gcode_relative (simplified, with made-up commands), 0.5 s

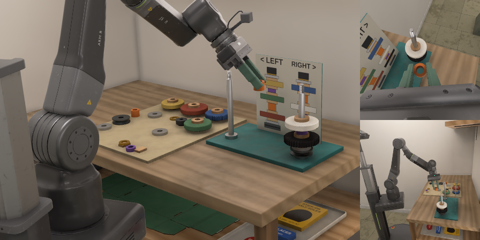R 491 -309 212, 2 -64 -77, -100 -3 0, 26. Base. Camera -926 -705 617, 87 38 -32, 38 -92 -6

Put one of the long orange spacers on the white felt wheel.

G91 G1 X14.4 Y-87.6 Z26.6 A0.2 B-0.3 C0.5 S17.1
